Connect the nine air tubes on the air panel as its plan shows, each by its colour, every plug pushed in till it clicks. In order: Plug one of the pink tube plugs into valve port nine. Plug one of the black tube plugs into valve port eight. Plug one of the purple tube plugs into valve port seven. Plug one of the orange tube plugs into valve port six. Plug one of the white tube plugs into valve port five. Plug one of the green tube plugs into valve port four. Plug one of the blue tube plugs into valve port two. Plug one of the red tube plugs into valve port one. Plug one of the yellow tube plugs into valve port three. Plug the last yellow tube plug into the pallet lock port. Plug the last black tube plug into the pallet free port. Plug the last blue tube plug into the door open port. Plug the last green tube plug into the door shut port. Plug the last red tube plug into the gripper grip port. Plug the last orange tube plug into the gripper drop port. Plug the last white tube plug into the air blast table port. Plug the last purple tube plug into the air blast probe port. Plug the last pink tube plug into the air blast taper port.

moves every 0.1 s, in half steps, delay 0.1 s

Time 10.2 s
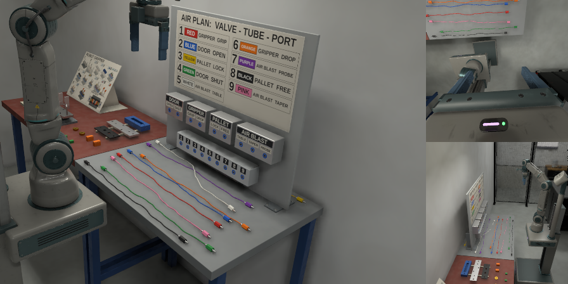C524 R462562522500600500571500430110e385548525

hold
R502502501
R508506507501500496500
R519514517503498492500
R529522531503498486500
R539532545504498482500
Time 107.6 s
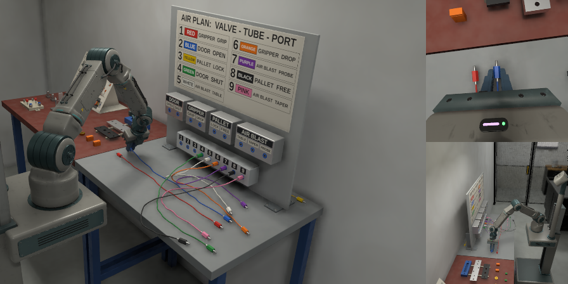C524 R421705679468586539577500564015e409587606

R522438467500534500500
R526452467499538502500
R531460464499538502500
R538468463498538499500
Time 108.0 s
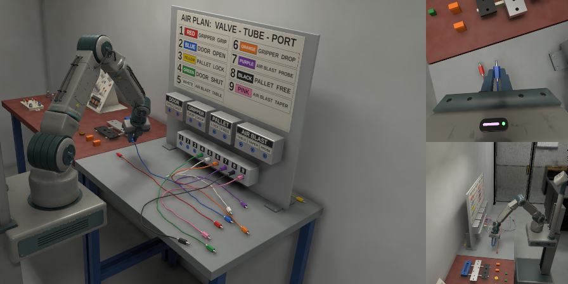C524 R425692672476586545588500547015e406575596

R541474461498540499500
R544482460500540500500
R546488459500538500500
R549494458500538500500e496482480
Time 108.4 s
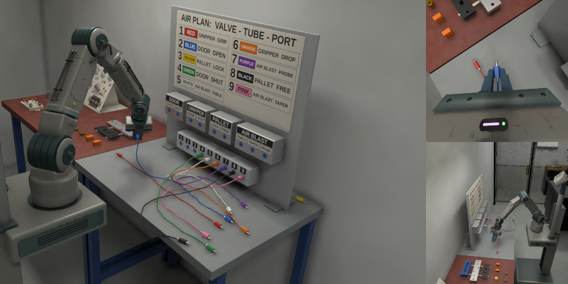C524 R433686665489587549598500521015e404569589

R548498460500538500500
R545502461500538500500
R550504460498540499500
R552504461498540499500
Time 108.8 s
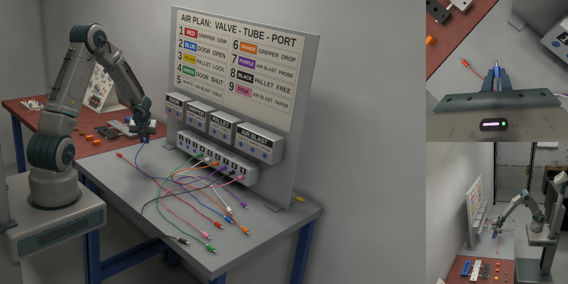C524 R442685656502586550600501495015e405566585

R553506463501540498500
R555508464501538498500
R556508467500538500500
R558508474500538500500
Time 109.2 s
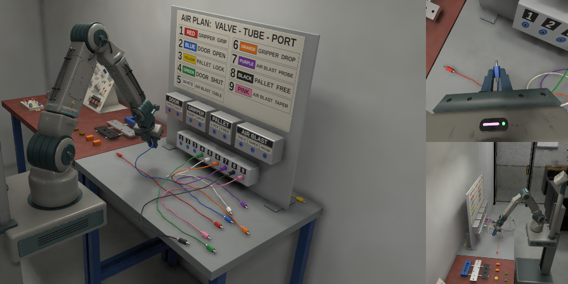C524 R453687648516586548595500468015e406565583

R560508481500540500500
R561510496500538500500e510516518
R558510510498538499500e507524528
R556512528498536499500e483538554
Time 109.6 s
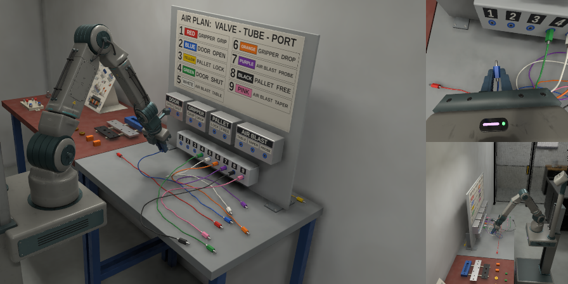C524 R465688644528587542582501443015e409567585

R554512540501532498500e460550573
R546510544501520498500e458554572
R541506540501512498500e475548555
R534500529e493534533
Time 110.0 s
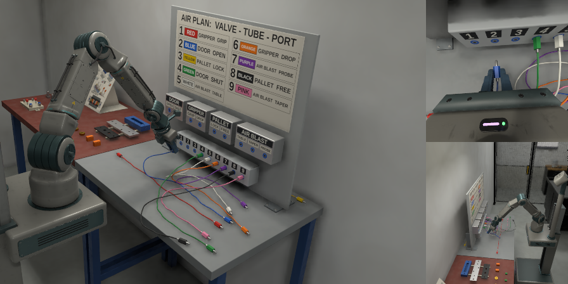C524 R475691651536587534569500428015e403576597

R525500519e502522520
R511498510e503510510
R503500503e501504503
Re502500501
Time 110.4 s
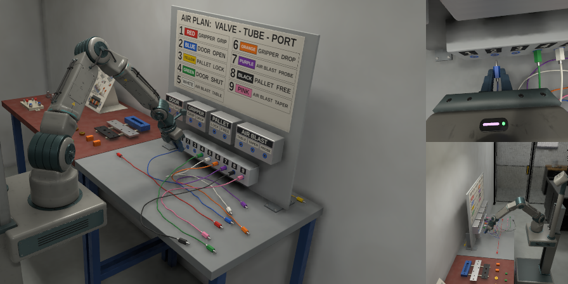C524 R481691655537587533567499426015e402581602

hold
hold
hold
hold
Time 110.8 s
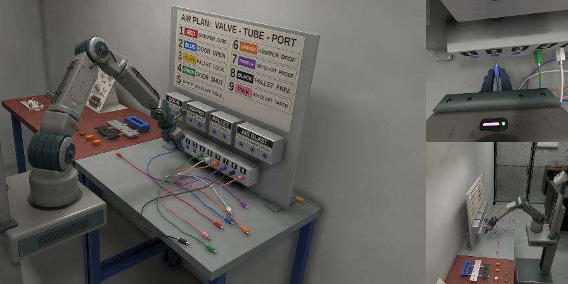C524 R481691656537587534568500426015e402581602

R502500501
R505500504501500503500
R508500507
R508500507
R508500507
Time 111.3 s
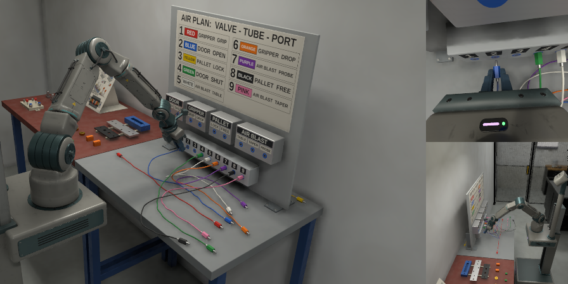C524 R482692656536587534568501426015e403581603

R508500507
R508500507
R508500507
R508498507
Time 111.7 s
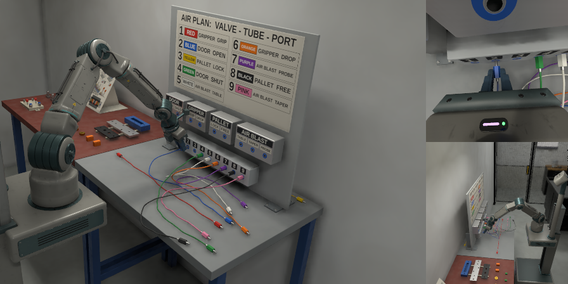C524 R483692658536587534568501426015e403583604

R510500508
R512500508
R513500511501500498500
R512500508
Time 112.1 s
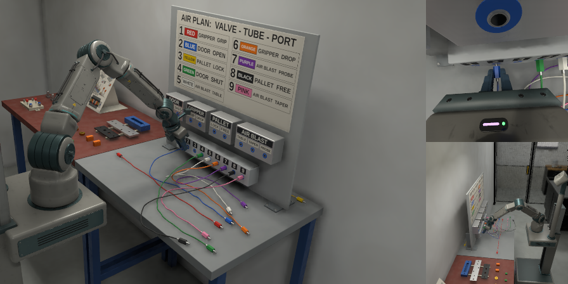C524 R484692659536587534568501426015e403584605

R513500511
R516500514
R518500515
R517500512
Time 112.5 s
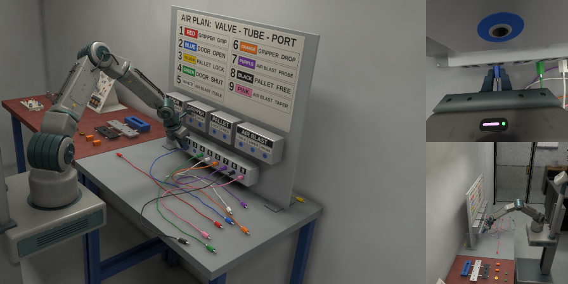C524 R485692660536587533568501427015e404586606

hold
hold
R507500505
R501500498
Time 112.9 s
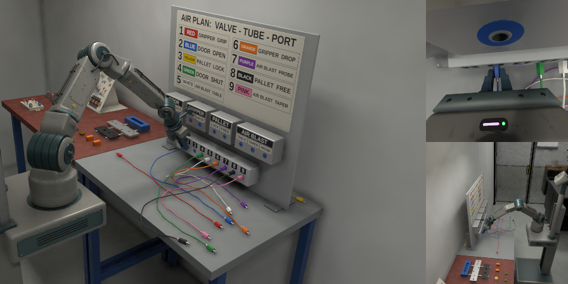C524 R485692660535588533568501427015e404586606

R499500497
hold
hold
R499500496500500500511
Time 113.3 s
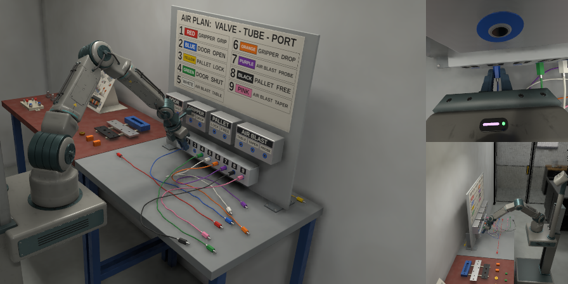C524 R485692660536587534568501427015e404585605

hold
hold
R499500502
R499500504
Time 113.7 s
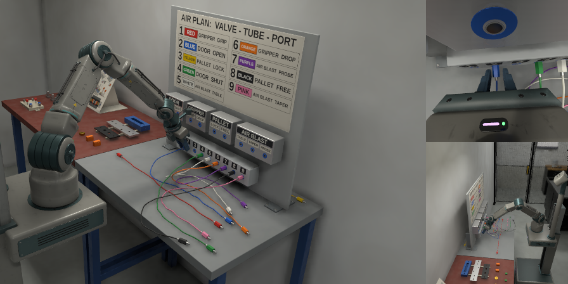C524 R485692659536587534568501427026e404584605

hold
hold
R501500498
hold
R499498497
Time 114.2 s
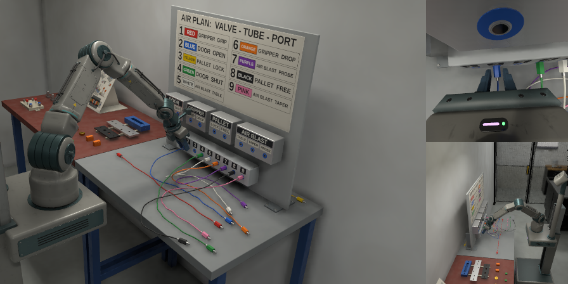C524 R485692660536587534568500427026e404585605

R493486491
R481472483e476476485
R459458477500492500500e471456467
R440454479500480500500e477442450
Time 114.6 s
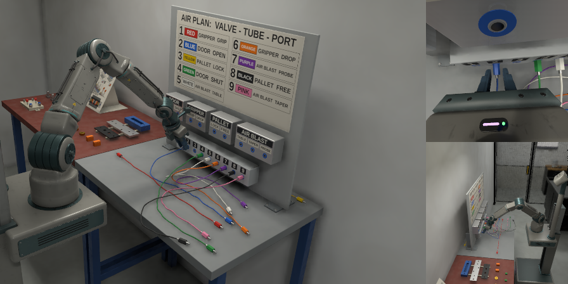C524 R483689658536587534568501427026e402582603

R434462488500468500500e495442441
R437478497500462500500
R440492507500460500500
R441500511499460502500
